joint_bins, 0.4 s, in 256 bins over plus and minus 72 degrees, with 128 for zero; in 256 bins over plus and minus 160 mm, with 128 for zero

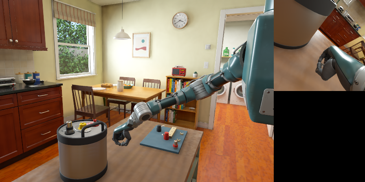R joints 50 44 -77 88 30 -47 56, 594 -168 864, 1 1 -100, 100 9 1, 0, tips 18 38 106, 19 52 108, 7 44 63, -10 43 57, -22 41 52. Torso joints 825. Base. Camera 147 522 1310, 46 -87 -19, -88 -47 2

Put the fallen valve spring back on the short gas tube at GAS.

118 125 137 137 109 94 169 0 128 128 128 128 128 128 128 128 128 128 128 128 128 128 128 129 128 128 128
